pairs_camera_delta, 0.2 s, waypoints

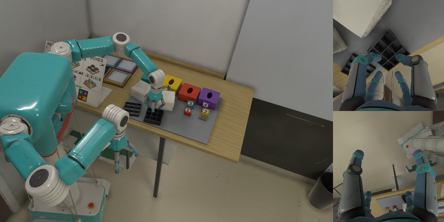R -190 171 1068, -10 71 70, -10 -71 70, 126, tips 0 -73 124, 73 0 123, 0 73 123, -72 0 123. L -70 -25 1583, -9 71 70, 98 19 -6, 47, tips 0 30 124, 30 0 123, 0 -30 123, -30 0 123. Base. Camera 2023, 9 -71 -70

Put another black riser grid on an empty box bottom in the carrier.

R: position x=+0 y=+0 z=+0 grip=-1 thumb thumb_x=+0 thumb_y=+0 thumb_z=+0 index index_x=+0 index_y=+0 index_z=+0 middle middle_x=+0 middle_y=-1 middle_z=+0 ring ring_x=+0 ring_y=+0 ring_z=+0 | L: position x=+0 y=+8 z=+10 rotation rx=+0.5 ry=-0.5 rz=-0.2 grip=+1 thumb thumb_x=+0 thumb_y=+0 thumb_z=+0 index index_x=+0 index_y=+0 index_z=+0 middle middle_x=+0 middle_y=+0 middle_z=+0 ring ring_x=+0 ring_y=+0 ring_z=+0 | base forward=+0 left=+0 turn_left=+0.0
